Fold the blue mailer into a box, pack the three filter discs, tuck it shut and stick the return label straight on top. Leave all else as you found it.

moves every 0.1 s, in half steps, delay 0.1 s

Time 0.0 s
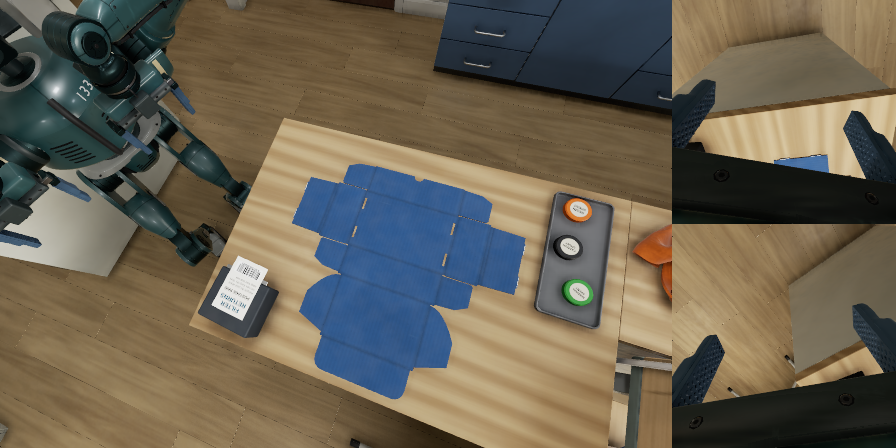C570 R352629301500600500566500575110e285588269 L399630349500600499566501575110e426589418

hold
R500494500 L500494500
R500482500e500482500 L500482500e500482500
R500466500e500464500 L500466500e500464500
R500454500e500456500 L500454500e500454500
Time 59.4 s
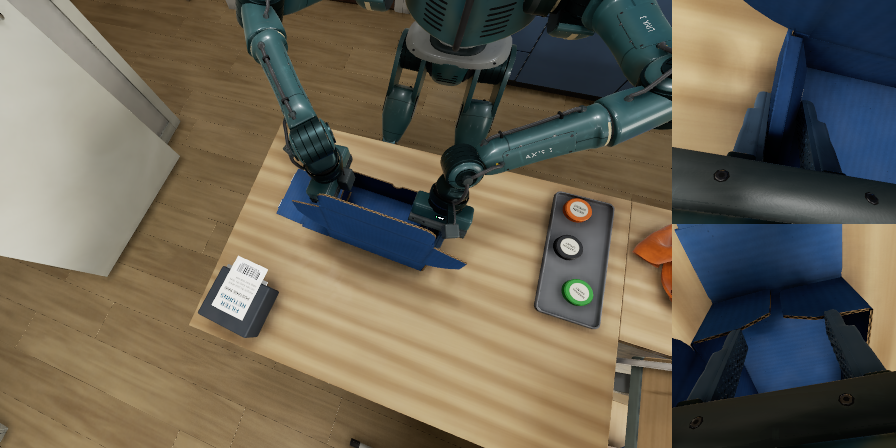C570 R486662320514599495537499593066e453601393 L531673292481588456408499538022e612606333

L508510497501498494491
L507510497501498494492
L502512498501500496494
L500512500502500498495
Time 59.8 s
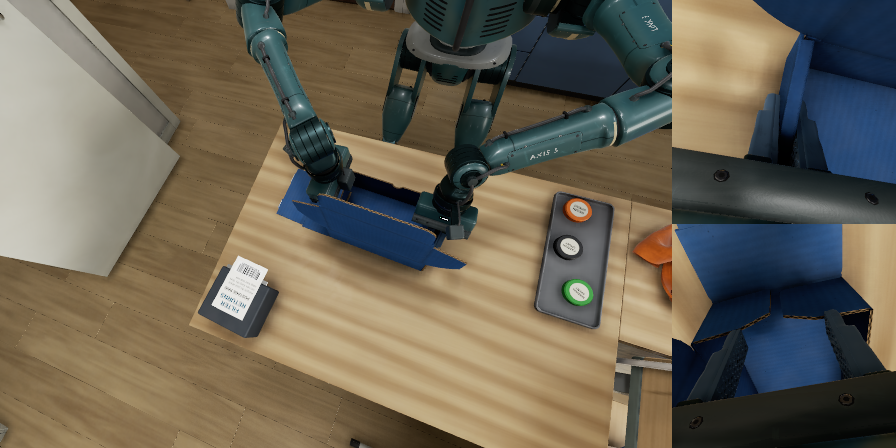C570 R486662320514599495537499593066e453601393 L532673292482588456407499538009e613606333

L500512500502500498497
L502520500
L502530500e494506499
L502542500
L502552500
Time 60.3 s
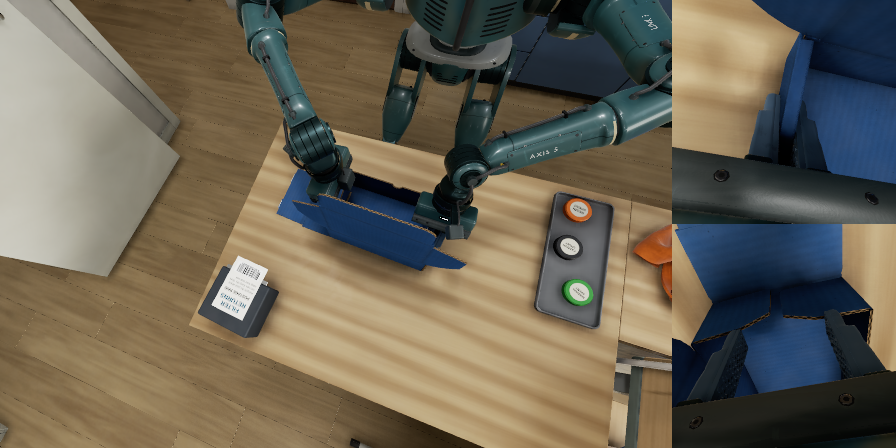C570 R486662320514599495537500593066e453601393 L532673292482588456407500538009e612605333

L502554500502500498509
L502552500
L501532496
hold
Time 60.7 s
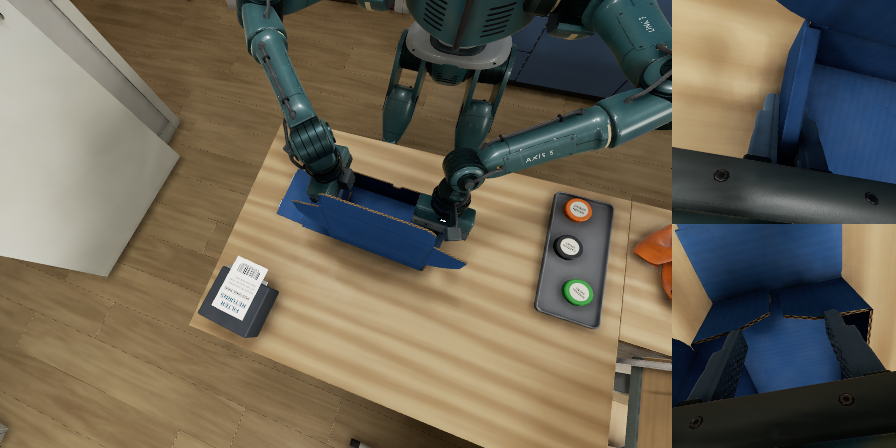C570 R485662320514599495537499593066e453602393 L532676292483588457408500538010e612607333

hold
L501538496
L501546496
L501548496
R497522504504500501524 L499544494
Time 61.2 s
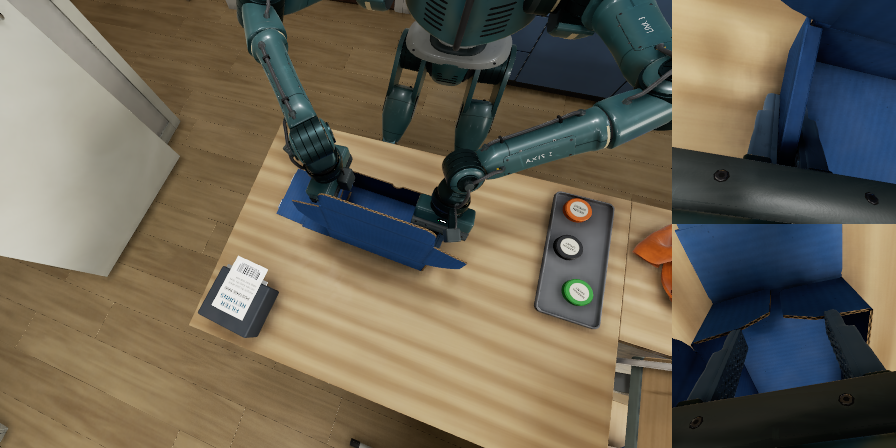C570 R485662320514599495537500593066e453602393 L532676293483589458407500538010e611607332

R491498509502496502500 L499526494
R480472513499488506500e491478519 L499508492
R461464517490458515500e483470532 L499504494
R442470524482428526500e471476544
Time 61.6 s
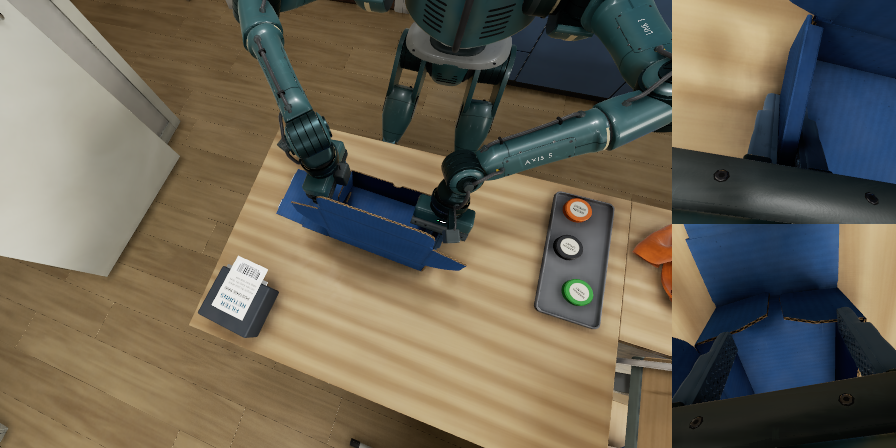C570 R482658322511599495529502596090e452600395 L532676292483589458408501538010e611607333

R430490524479416533500e462490553
R429504518479412535500e460502557
R432520509479412535500e462512553
R436534497479412533500e463524549
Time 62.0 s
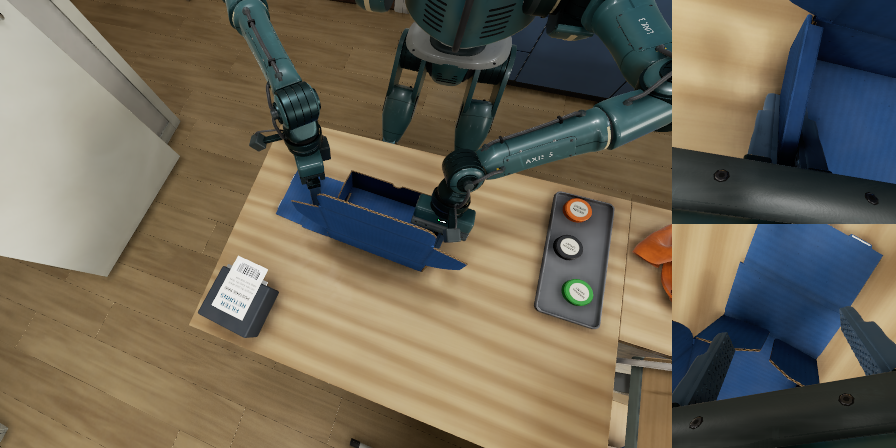C570 R466657327492597477457517589090e443598409 L532676292483589457407501538010e612607333

R441546490479412533500e465532548
R447554486481416534500e470536544
R463564491484434526500e477538531
R480568495490456517500
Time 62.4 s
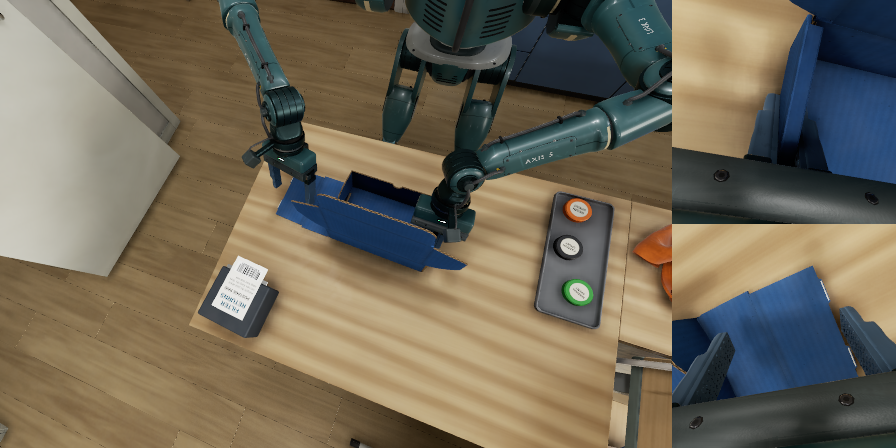C570 R456667325488590459415512551090e437603416 L532676292483589457407501538010e612607333

R494564497495478509500
R502552498
R504530499
R502516498500500498500
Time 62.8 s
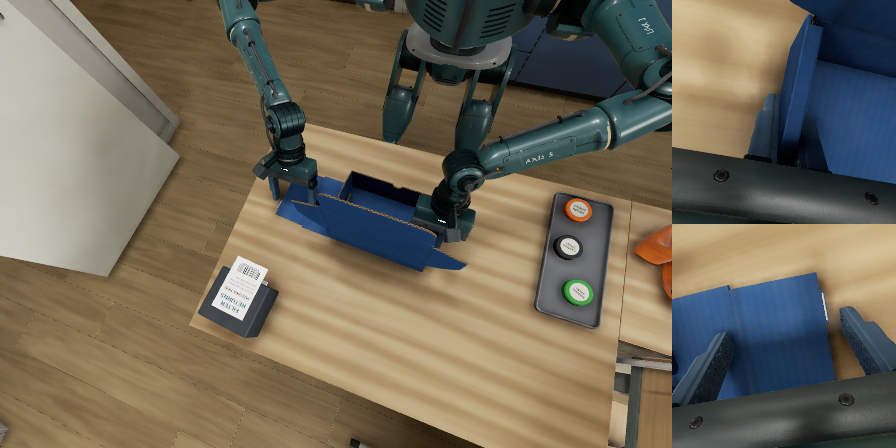C570 R454677324488588453408508538090e435609417 L532676292483589457407501538010e612607333

hold
hold
R503496494
R508476489
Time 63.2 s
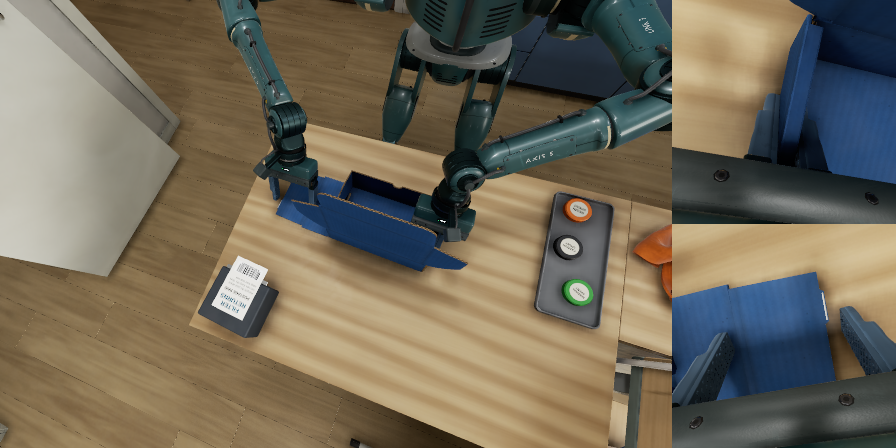C570 R454677324488588454408507538090e435609417 L532676292483589457407500538010e612607333

R529464480
R554466475e519476466
R564482473
R560492472
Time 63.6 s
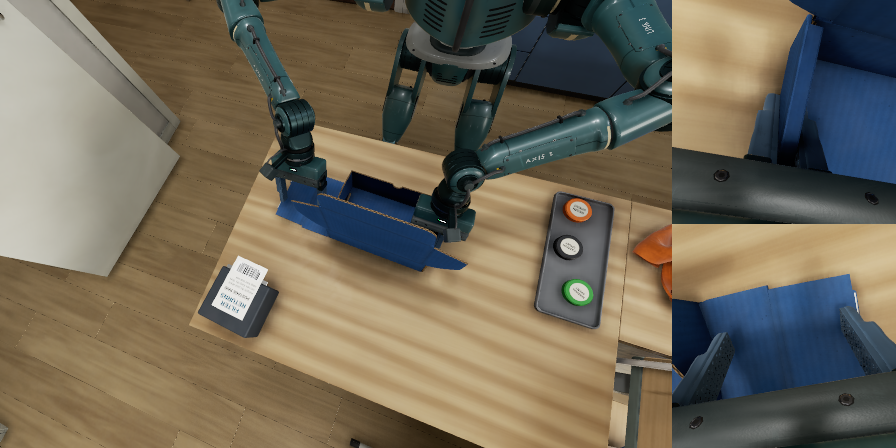C570 R462671320490588454408509537090e438606413 L532676292483589457407501538010e612607333

R545498480
R524500489
R483502508
R442502522
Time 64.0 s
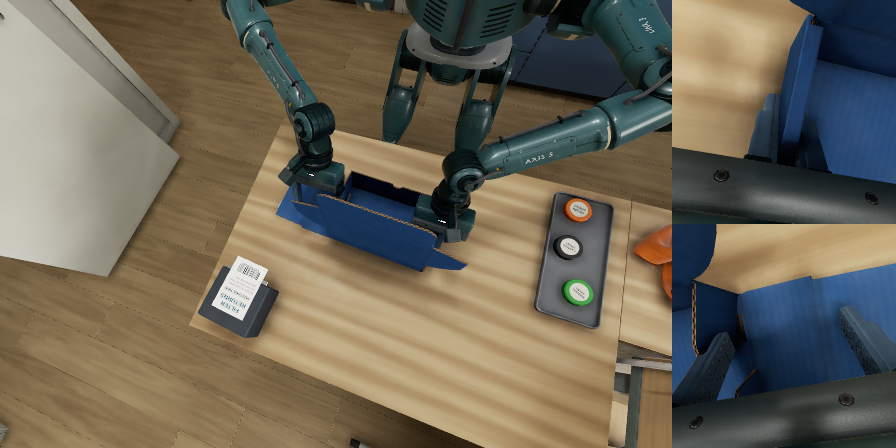C570 R470670317490588454408509537090e442605406 L532676292483589457407501538010e612607332

R423506531
R427510530e477508549
R451520521
R475528509
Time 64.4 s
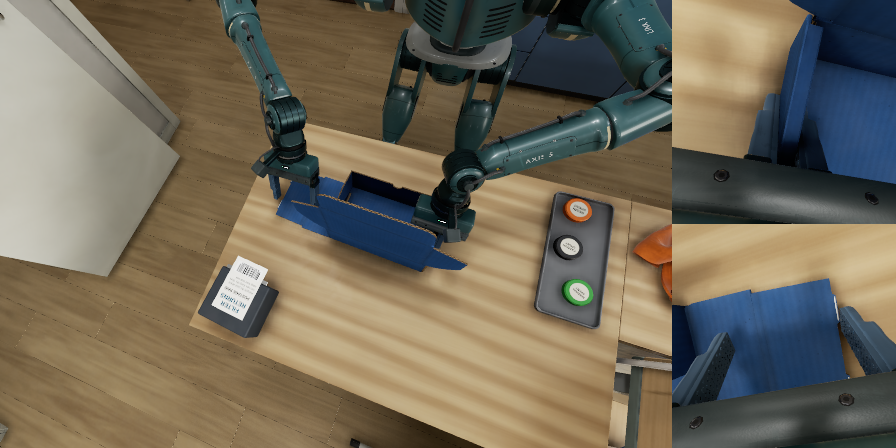C570 R455672323490588454408509538090e436607416 L532676292483589457407501538010e612607333

R492536503
R500536500
R502524498
hold
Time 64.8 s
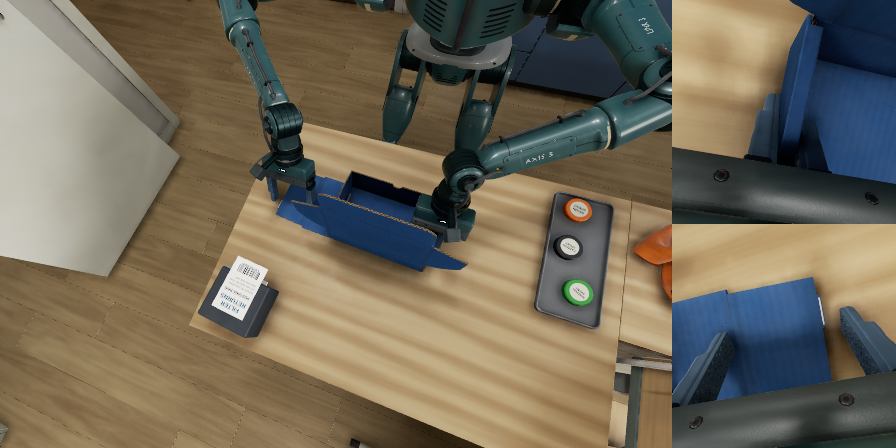C570 R453677324489588453408508538090e435610417 L532676292483589457407501538010e612607333

hold
R517514492502500498500
R530512486
R534510485500498498500
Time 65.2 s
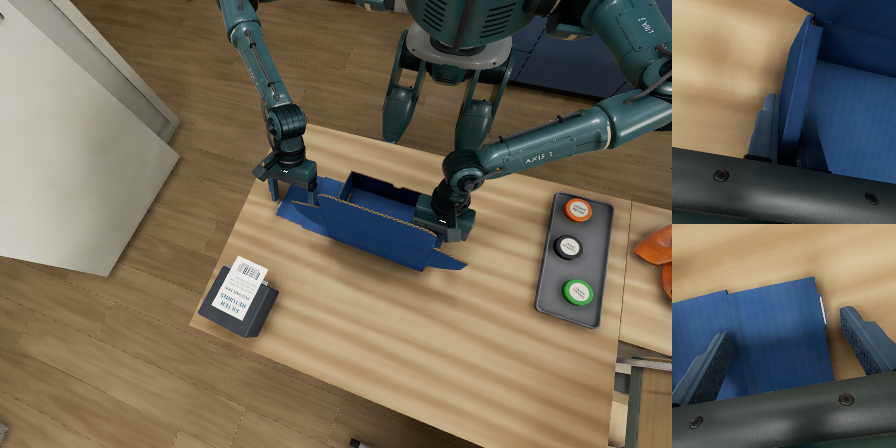C570 R454677323486588455408506539091e436609416 L532676292483589457407501538010e612607333

R526506488499498494500
R515490494493498479500
R508468497485498464500
R508454497479498451500
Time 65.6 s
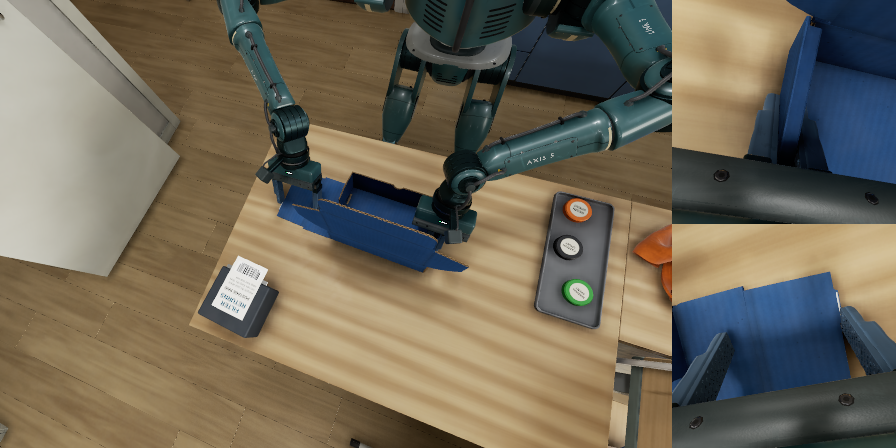C570 R457676322494588452409514538091e436609415 L533676292484589458407501537010e612607333

R510448497478500442500
R513452494476500440500e482526554
R519456493474498440500e488528545
R523462491476498442500
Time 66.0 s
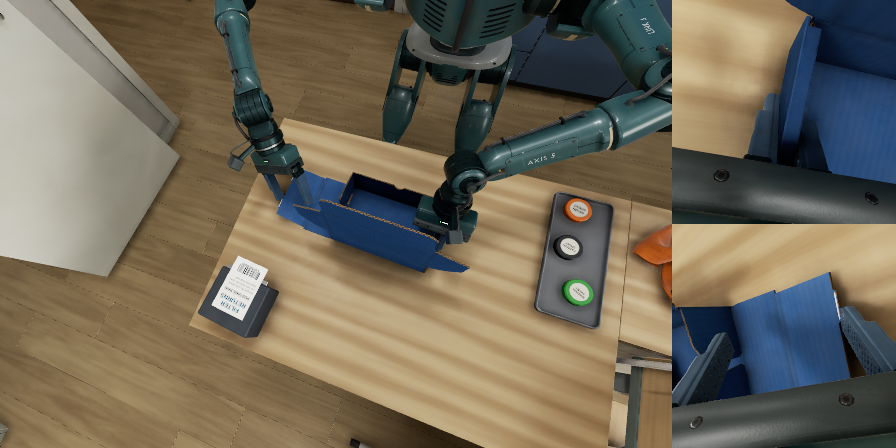C570 R456664322529572437424557532092e431616430 L534676291484589458407501537010e612607332

R530468488479498447500
R539474483483500461500
R537474483489502478500 L496508499
R545472482495500489500
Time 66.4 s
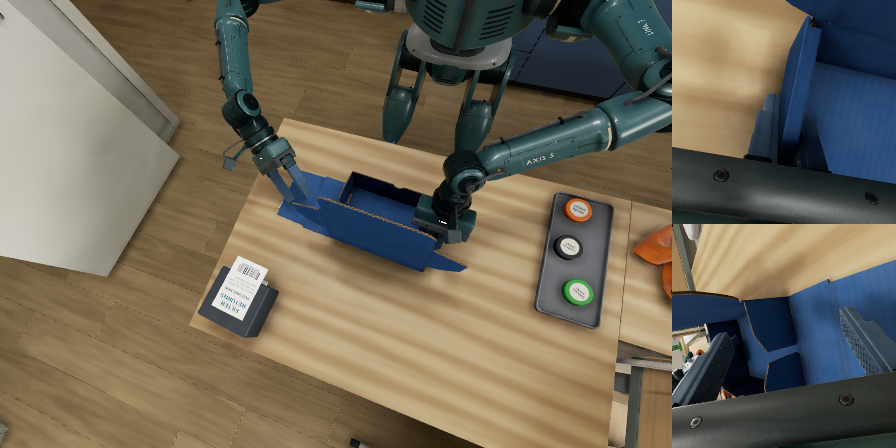C570 R462659320546555431442578524090e430621432 L533676292483589458408501538010e612607333

R547470478497500493500
R550468477497500495500
R552466477499500494500e506480475
R552470477497500492500e508478471
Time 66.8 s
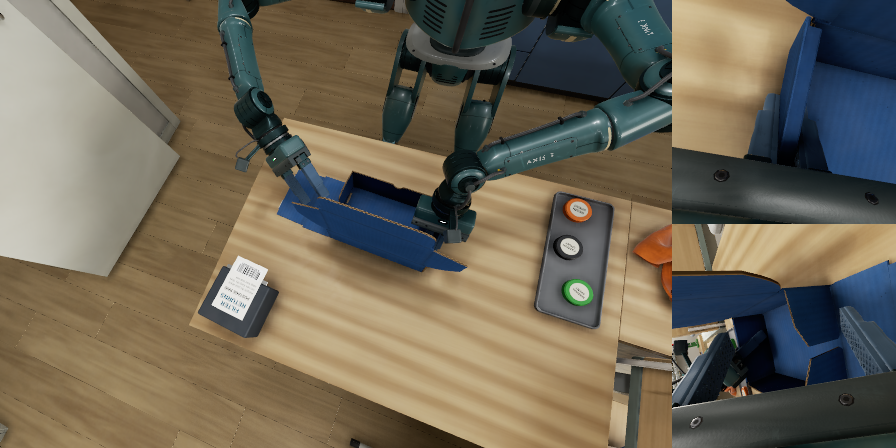C570 R473652316549551429446582522090e431620428 L533676292483589457408501538010e612607333

R549474479495500489500
R547476480495500489500
R545470480495500491500
R545486480
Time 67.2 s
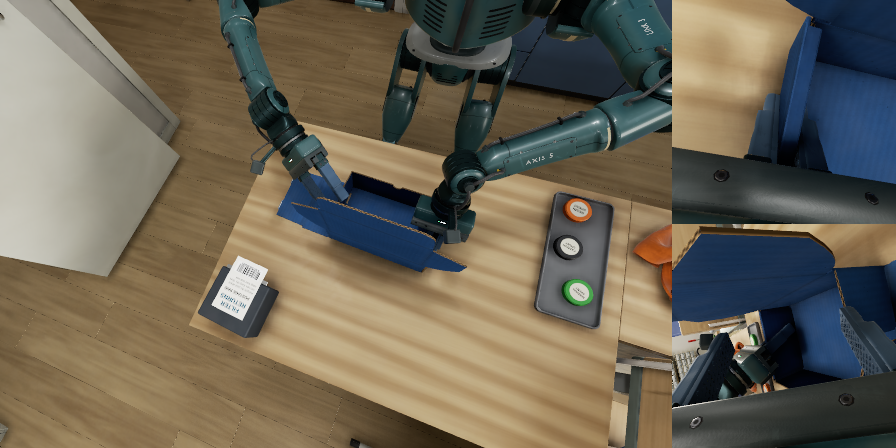C570 R484646311552545428453586520090e433616423 L532676292483589457408501538010e612607333

R543506480
R534530485
R515534494500500500510
R468498514e490504525
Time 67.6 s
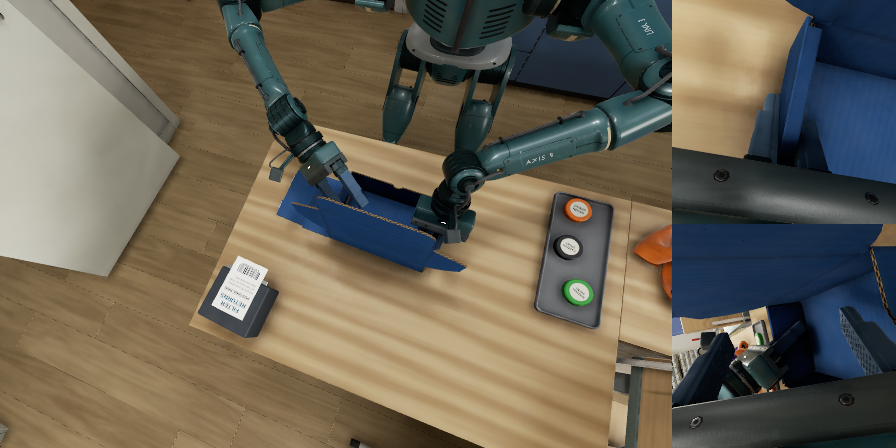C570 R492648308553544428454587519090e435615417 L532676292483589457408501538010e612607333

R423456530502500502519e483496550
R406460537501500504500e481502560
R412496538501500504500e484516556
R421538533502500502500e488530545
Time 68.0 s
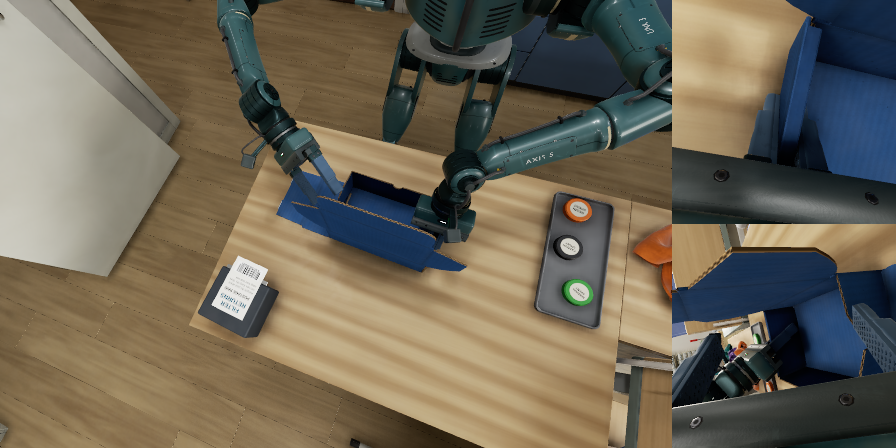C570 R477643314552546428452585520110e432616425 L532676292483589457408501538010e612607332

R434558527e493532535
R461546517e497520520
hold
hold
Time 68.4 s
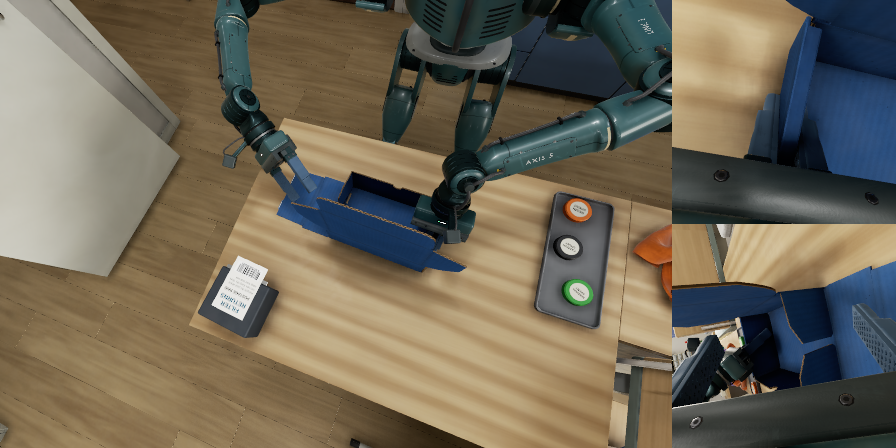C570 R465652319552547428451585520110e430622433 L532676292483589458408501538010e612607332

R500500498
R494504501502500502480
R466512513503500507500
R436522527506500513500
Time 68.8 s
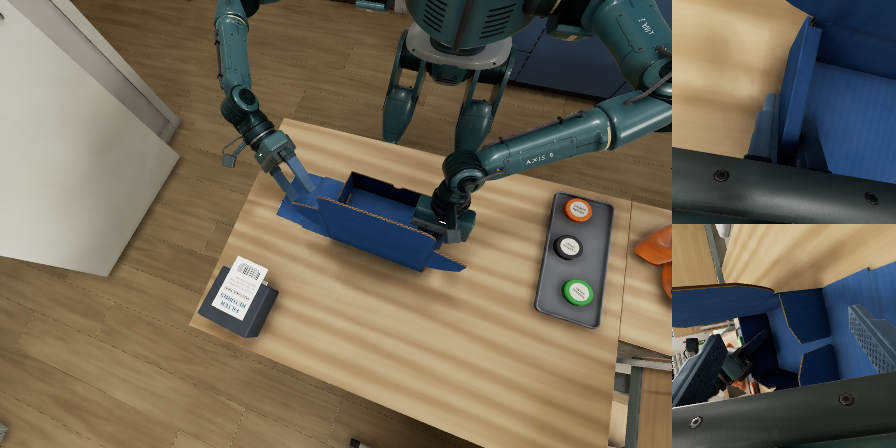C570 R464652319551548429450584521099e430622433 L532676292483589457408501538010e612607333

R425530532508500517500 L500508500499500504500
R436532527506498517500 L500508500501500506500
R457542518506498515500e497500508 L500508500503500510500
R479550509506500513500e498498498 L500508500503500510500
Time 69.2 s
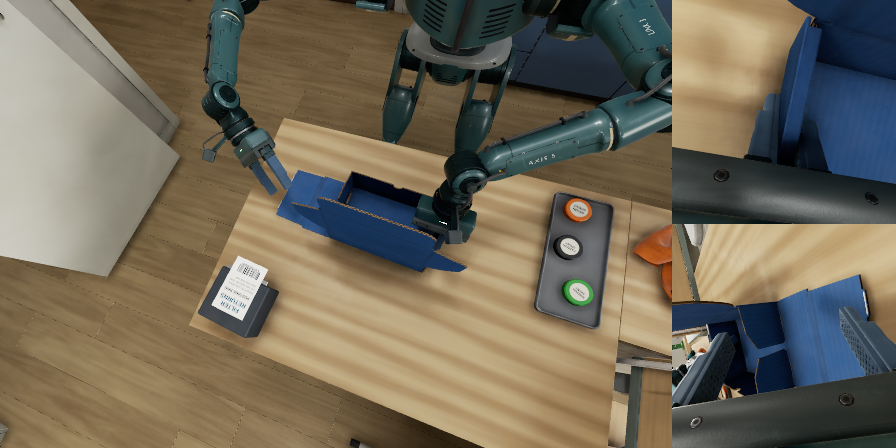C570 R449658325545557431441577524090e429623438 L532676292481589458407498538010e612607332

R496546501505500509500 L500508500503500510500
R504540499503500507500 L500508500501500508500
R504524499 L500508500499500506500
R502508498
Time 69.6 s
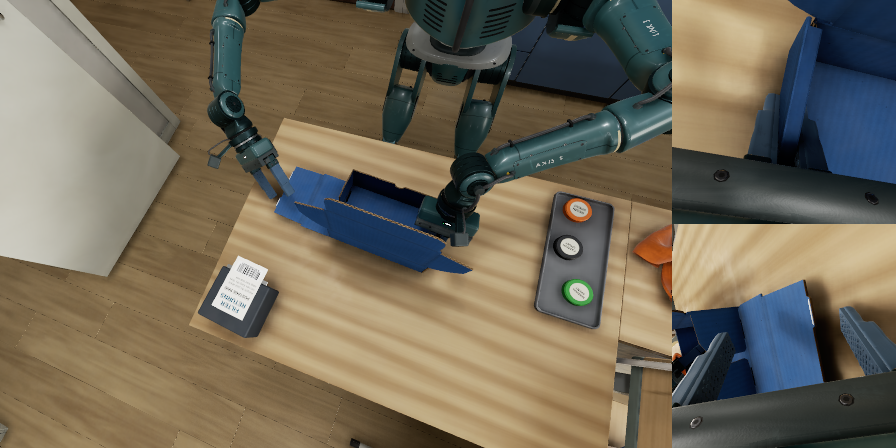C570 R448668326541562433436572526090e429623437 L533676292477589460408493538010e615608332

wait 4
R500498500
hold
hold
hold
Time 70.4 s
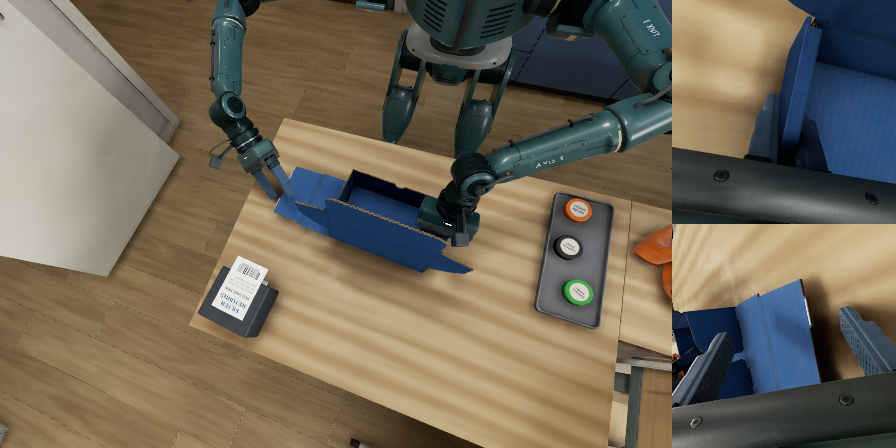C570 R449668326541562433436572526090e429623437 L533676292477589460408493538010e615608332

R521502491498500498500
R541500484499500496500
R545496480497500492500
R539488483495500489500
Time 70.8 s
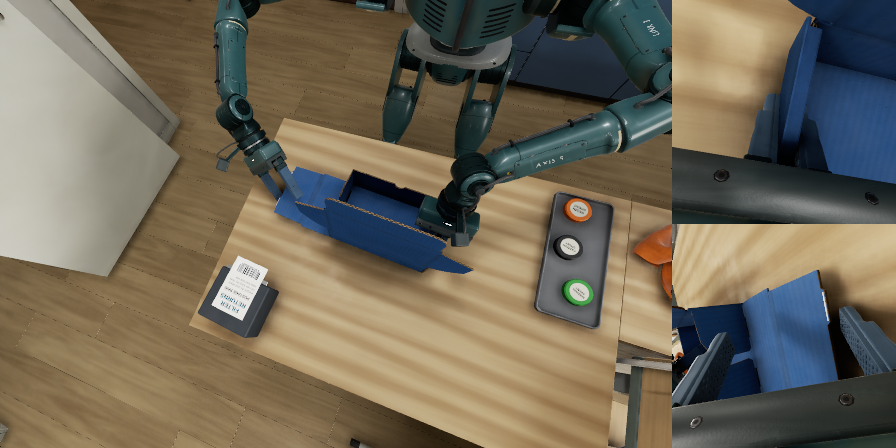C570 R454667324543560432437574526090e430624435 L533676292477589460408493537010e615608332

R536476485496500487500 L498508500498500502500
R536462485496500487500 L496508501496500497500
R535458483495500489500e499486490 L496508501495500495500
R535460483 L496508501495500495500
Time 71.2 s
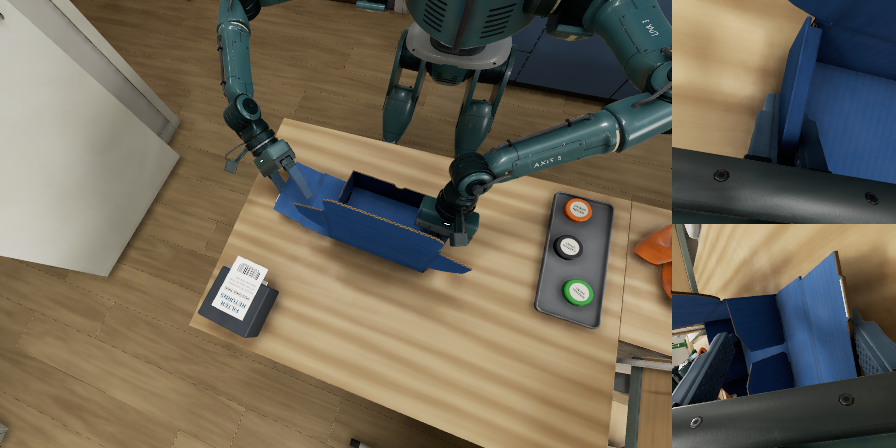C570 R462661321548554430444580523090e430624433 L533676291479589459407496538010e614608332

R541462482498500498500 L496508501494500497500
R547468480 L496508501494500497500
R552468477498502498500
R554466475499500496500
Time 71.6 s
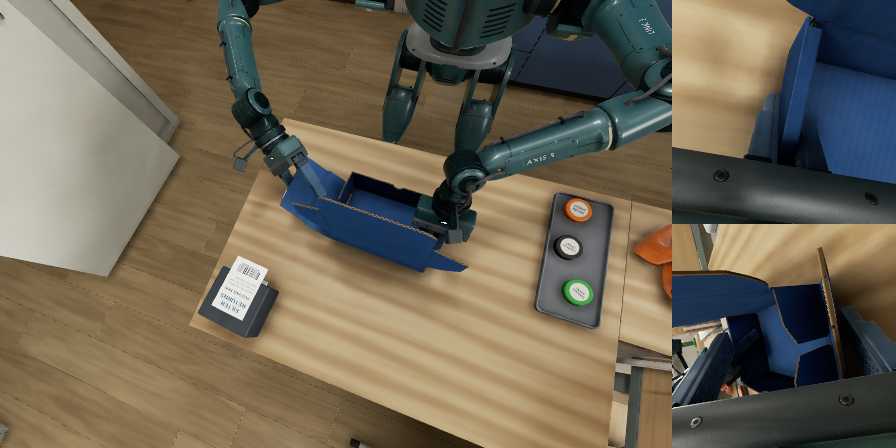C570 R471654317548552430446581522090e431620429 L533676292483589457407501538010e612607332

R554470477497500492500
R550474477496500487500e508490473
R547474478496500487500e507488477
R545472480495500491500e507490479
